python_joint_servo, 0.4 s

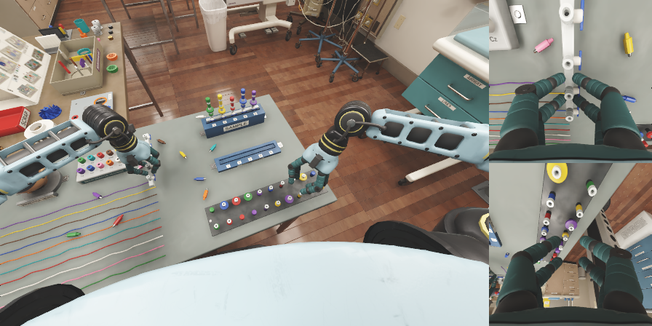R joints 63 80 -82 129 -79 73 10, 300 -212 117, -24 36 -90, -84 -54 1, 26, tips 19 -21 131, 19 21 131, -19 21 131, -19 -21 131. L joints 66 57 -82 102 -106 80 -37, 462 256 68, 1 0 -100, 14 -99 0, 8, tips 19 10 130, 19 -14 131, -19 -14 130, -19 11 130. Torso joints 775. Base. Head -10 60. Camera 118 -11 608, 49 -9 -87, -17 -99 0
right.servo_j([1.108, 1.398, -1.436, 2.248, -1.385, 1.267, 0.182])
right.gripper.move(0.026)
right.move_thumb(0.019, -0.021, 0.131)
right.move_index(0.019, 0.021, 0.131)
right.move_middle(-0.019, 0.021, 0.131)
right.move_ring(-0.019, -0.021, 0.131)
left.servo_j([1.144, 0.992, -1.426, 1.779, -1.848, 1.404, -0.642])
left.gripper.move(0.008)
left.move_thumb(0.019, 0.010, 0.130)
left.move_index(0.019, -0.014, 0.131)
left.move_middle(-0.019, -0.014, 0.130)
left.move_ring(-0.019, 0.011, 0.130)
torso.move(0.775)
base.move(0.000, 0.000, 0.000)
head.move(-0.173, 1.050)

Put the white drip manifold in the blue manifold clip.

right.servo_j([1.106, 1.397, -1.438, 2.247, -1.387, 1.264, 0.181])
right.gripper.move(0.027)
left.servo_j([1.198, 0.881, -1.466, 1.848, -1.848, 1.461, -0.798])
left.gripper.move(0.000)
left.move_thumb(0.019, -0.007, 0.121)
left.move_index(0.019, 0.015, 0.115)
left.move_middle(-0.019, 0.011, 0.117)
left.move_ring(-0.019, -0.012, 0.119)
torso.move(0.776)
